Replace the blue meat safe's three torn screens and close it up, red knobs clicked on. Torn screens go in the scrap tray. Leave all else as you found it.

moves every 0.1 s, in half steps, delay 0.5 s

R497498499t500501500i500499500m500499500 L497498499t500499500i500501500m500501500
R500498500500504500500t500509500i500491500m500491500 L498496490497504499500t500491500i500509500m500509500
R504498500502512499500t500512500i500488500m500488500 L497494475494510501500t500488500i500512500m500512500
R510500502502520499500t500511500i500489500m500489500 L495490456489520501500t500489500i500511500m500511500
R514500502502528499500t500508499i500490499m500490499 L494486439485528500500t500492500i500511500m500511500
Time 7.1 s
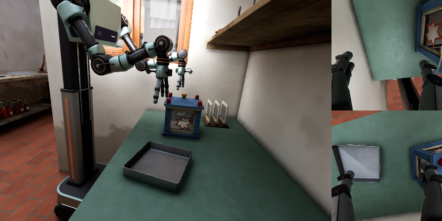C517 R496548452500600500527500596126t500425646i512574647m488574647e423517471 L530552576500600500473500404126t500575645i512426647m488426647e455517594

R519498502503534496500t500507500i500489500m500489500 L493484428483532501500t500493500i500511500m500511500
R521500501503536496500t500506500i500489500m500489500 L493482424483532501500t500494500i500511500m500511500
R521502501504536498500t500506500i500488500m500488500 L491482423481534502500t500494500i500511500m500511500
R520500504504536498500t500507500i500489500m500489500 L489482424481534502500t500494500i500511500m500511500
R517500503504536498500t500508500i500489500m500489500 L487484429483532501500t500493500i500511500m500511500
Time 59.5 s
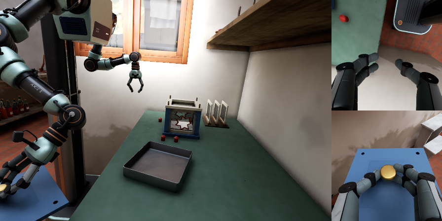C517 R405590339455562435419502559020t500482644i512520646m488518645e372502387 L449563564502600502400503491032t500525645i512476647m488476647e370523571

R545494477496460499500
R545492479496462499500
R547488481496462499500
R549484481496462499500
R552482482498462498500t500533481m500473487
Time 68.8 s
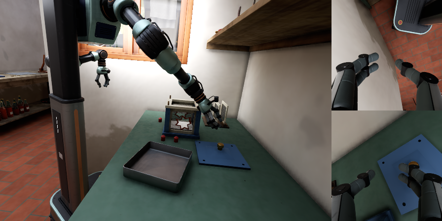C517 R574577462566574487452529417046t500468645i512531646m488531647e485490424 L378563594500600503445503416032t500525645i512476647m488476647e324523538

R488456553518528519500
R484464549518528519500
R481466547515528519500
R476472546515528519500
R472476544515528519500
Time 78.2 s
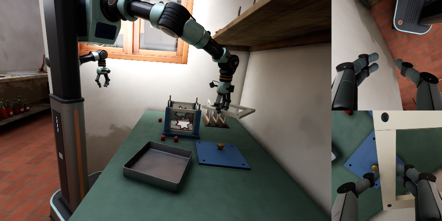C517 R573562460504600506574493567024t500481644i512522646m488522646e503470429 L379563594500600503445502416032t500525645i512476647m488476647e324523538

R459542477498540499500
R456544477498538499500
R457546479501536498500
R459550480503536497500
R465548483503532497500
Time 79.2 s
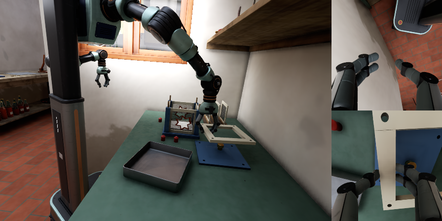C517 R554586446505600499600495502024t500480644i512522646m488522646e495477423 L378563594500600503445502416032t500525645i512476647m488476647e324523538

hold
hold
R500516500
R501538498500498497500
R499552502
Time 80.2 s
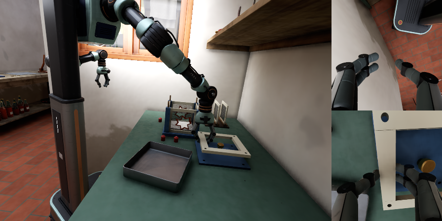C517 R552598445506600499599494492024t500480644i512522646m488522646e488490426 L378563594500600503445503416032t500525645i512476647m488476647e324523538

Rt500498500i500502500m500502500
Rt500496500i500502500m500502500
Rt500495501i500503500m500503500
Rt500492502i500504500m500503500
Rt500490503i500503500
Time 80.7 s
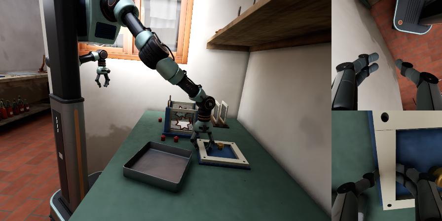C517 R552608445506600499600494492025t500480644i512522646m488522646e487501434 L378563594500600503445503416032t500525645i512476647m488476647e324523538

Rt500488503
Rt500488503
Rt500488503
Rt500490502
Rt500501500
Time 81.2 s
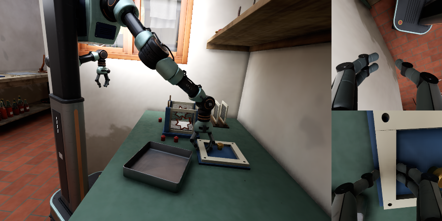C517 R552608445507600499599493492032t500478643i512527647m488527647e486501434 L378563594500600503445502416032t500525645i512476647m488476647e324523538

Rt500505499
hold
R498498499t500504499i500499500
R498480499t500506498i500495499m500495499
R499454502499500502500
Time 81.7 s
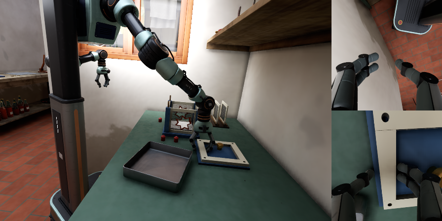C517 R552608445507600499599493492046t500465647i512528647m488528647e486501434 L378563594500600503445503416032t500525645i512476647m488476647e324523538

R492428512495492506500t500505499i500495499m500494499
R486414525489484509500t500505499i500496499m500495499
R480416535484478510500t500502501i500497501m500497501
R474426541479476508500t500502501m500497501
R475432544476472509500t500502501i500497501
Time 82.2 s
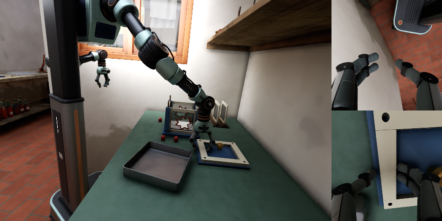C517 R552607445507600499599493492039t500471645i512527646m488527647e486499433 L378563594500600503445502416032t500525645i512476647m488476647e324523538

R476438543476472509500i500499500m500499500
R475438544478472504500t500515495i500488496m500488496
R471438549479470503500t500501501i500499500m500499500
R474454541486476501500t500508498i500493498m500493498
R487478521494488500500t500494503i500504502m500505502
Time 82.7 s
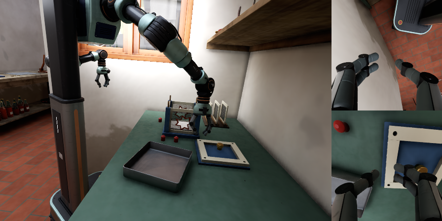C517 R548587451502599487600499508027t500477645i512522646m488521646e493482424 L378563594500600503445503416032t500525645i512476647m488476647e324523538

hold
hold
R495488509502492501500
R490476521502484501500t500499500
R483466535502476504500
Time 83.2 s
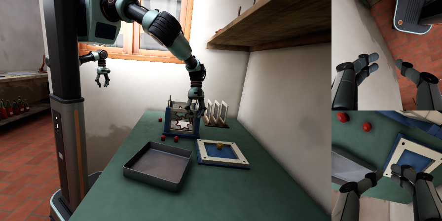C517 R542571463504595469594507532014t500484644i512516645m488515645e496479426 L378563594500600503445502416032t500525645i512476647m488476647e324523538

R474462549505470507500
R474462560509466505500
R476468567512466505500
R479476572514466505500
R485482575517466504500
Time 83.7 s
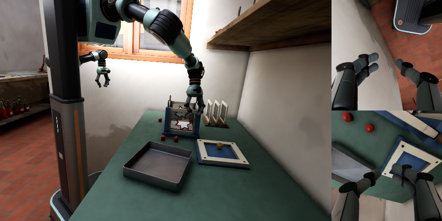C517 R541569466505595469592507539021t500480646i512518647m488519647e497477426 L379563594500600503445503416032t500525645i512476647m488476647e324523538

R491486574517466502500
R492492576518468500500
R494498574518468500500
R497500577516466500500
R495504575514466502500
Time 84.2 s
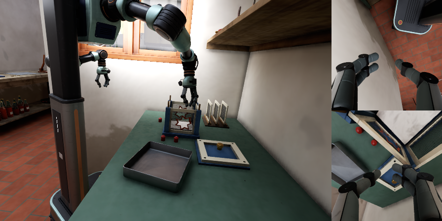C517 R535560482509598480575507566022t500480646i512518647m488519647e500474427 L378563594500600503445502416032t500525645i512476647m488476647e324523538

R494508574514466502500
R495510573511464502500
R496508571510464504500
R496506568510466504500
R497508564510468504500
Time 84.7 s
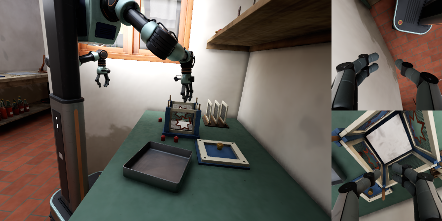C517 R534559503511599499551496586022t500480646i512518647m488519647e493493433 L378563594500600503445503416032t500525645i512476647m488476647e324523538

R498510548509476502500
R498508533506484502500
R498504514
hold
hold
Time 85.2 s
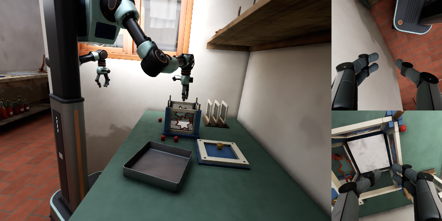C517 R533562523505599512521487597022t500480646i512518647m488519647e487511450 L378563594500600503445502416032t500525645i512476647m488476647e324523538

hold
hold
hold
hold
R498500499
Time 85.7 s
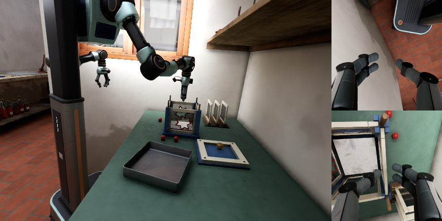C517 R533564531501599517508483598022t500480646i512518647m488519647e485515458 L378563594500600503445502416032t500525645i512476647m488476647e324523538

hold
hold
hold
R497512500t500504499i500497499m500497499
R497528500501500498500t500513495i500491497m500490497
R497534497t500505500i500495500m500495500
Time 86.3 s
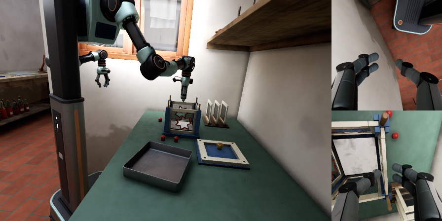C517 R533564531501599517509483598022t500480646i512518647m488519647e485515458 L378563594500600503445502416032t500525645i512476647m488476647e324523538

R498530496t500502501m500497501
R497516497t500500502i500499501m500498501
Rt500503501i500497501m500496501
Rt500504500i500496500m500495500
Rt500504500i500496500m500498500
R498498499t500504499i500497499m500496499
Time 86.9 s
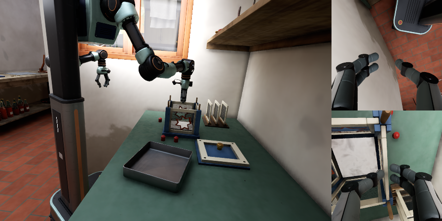C517 R533569531502598517509482598007t500488643i512513645m488513645e483516459 L378563594500600503445502416032t500525645i512476647m488476647e324523538

Rt500517491i500487494m500486493
R498496499t500529482i500477488m500475487
R497478500t500534476i500472484m500471483
R497456500
R498430499m500471483
R498408499
R498394499
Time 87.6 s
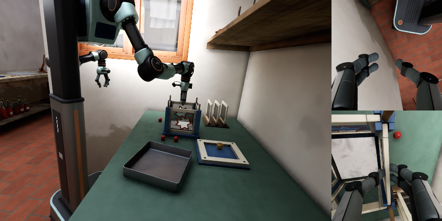C517 R533571531502598517509482598004t500490645i512510647m488510647e482517459 L378563594500600503445502416032t500525645i512476647m488476647e324523538

R497390500
R497388500
R497390497
R495396490496498502500
R492408485493496502500
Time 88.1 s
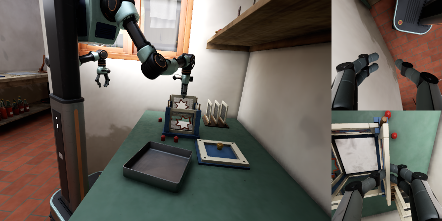C517 R533558531502598517509482598001t500491644i512510646m488510646e487513456 L378563594500600503445502416032t500525645i512476647m488476647e324523538

R495434496499500502500
R501456511506502500500
R504478511
hold
R497498500
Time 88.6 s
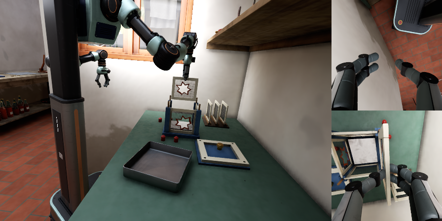C517 R533529530502599516508484598001t500491644i512510646m488509646e500500454 L378563594500600503445502416032t500525645i512476647m488476647e324523538

hold
hold
hold
B498501496
B491504485
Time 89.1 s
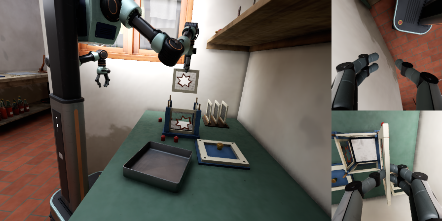C517 R533518531502598517508483598001t500491644i512510646m488509646e504497456 L378563594500600503445502416032t500525645i512476647m488476647e324523538

B480509469
R492494494501500498500 B471514453
B464518442
B459520434
B457521431
B459521432
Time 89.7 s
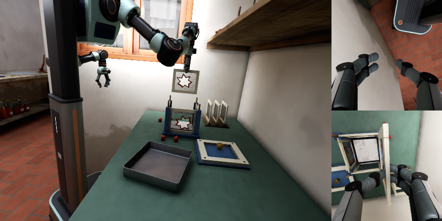C517 R533519526502599517511483598001t500491644i512510646m488509646e502497453 L380563594500600503443502418032t500525645i512476647m488476647e323523538

Rt500532479i500472484 B463520437
B470516449
B478511462
B486506477
hold
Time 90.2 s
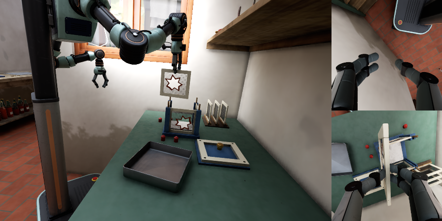C517 R511518482506598517533482593001t500491644i512510646m488509646e469496421 L378563584501600503425503434032t500525645i512476647m488476647e312522543

hold
hold
hold
hold
hold
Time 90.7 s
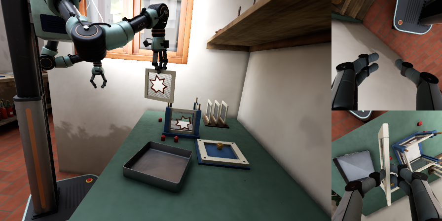C517 R493518459509598516547482587001t500491644i512510646m488509646e437497402 L376563579501600503416503445032t500525645i512476647m488476647e305523549

hold
hold
hold
R499498502
R499502496
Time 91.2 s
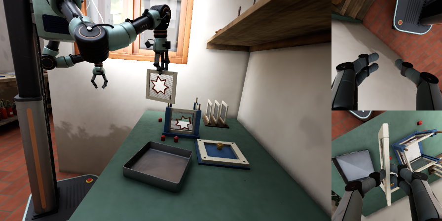C517 R495519460509598515547482587001t500491644i512510646m488509646e438497402 L378563579501600503416502445032t500525645i512476647m488476647e305523549

R503514484500496500500
R509528471500492500500
R518546457502490501500
R524558445504488501500
R526564439506488500500
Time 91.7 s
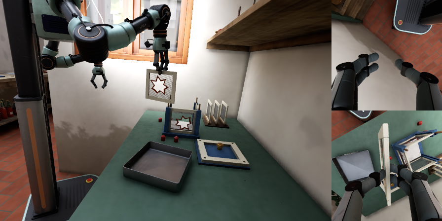C517 R495519460509598515546482587001t500491644i512510646m488509646e438497402 L378563579501600503416502445032t500525645i512476647m488476647e305523549

R524566436508488496500
R521568435512490495500
R516568436514492496500
R514570435517494493500
R513568439520496490500
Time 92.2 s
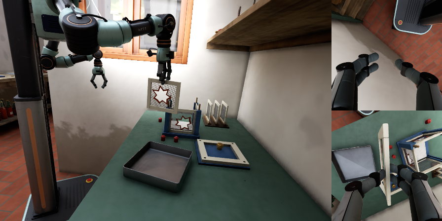C517 R499530449506598518539481590001t500491644i512510646m488509646e434491394 L377563579501600503416502445032t500525645i512476647m488476647e305523549

R511568447522500490500
R507560458518504491500
R502546475511504493500
R497530491506502495500
R496514499
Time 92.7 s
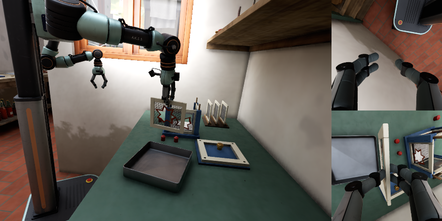C517 R505550432509595531531468589001t500491644i512510646m488509646e428483384 L377563579501600503416502445032t500525645i512476647m488476647e305523549

hold
hold
hold
hold
hold
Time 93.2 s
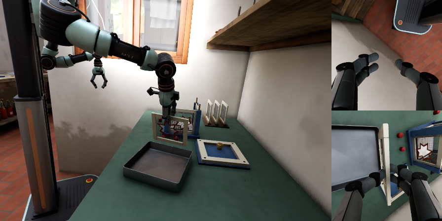C517 R507563424515589542530455584001t500491644i512510646m488509646e424486384 L377563579501600503416502445032t500525645i512476647m488476647e305523549

R497496503
hold
hold
R497496501
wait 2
R496512501
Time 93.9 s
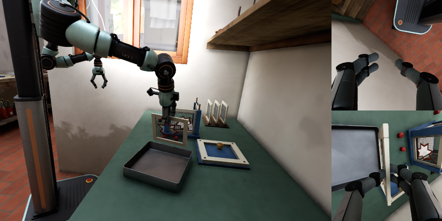C517 R507563424515590542530455584001t500491644i512510646m488509646e424486384 L377563579501600503416502445032t500525645i512476647m488476647e305523549

R496532501
R496548501498502499500
R496552501t500527483i500475486m500474485
R492548491t500512494i500489495m500488495
R488542479t500499500i500501500m500501500
R485534468t500498500i500502500m500502500
R481530460t500498500i500503500m500503500
R480538456t500497500i500503500m500503500
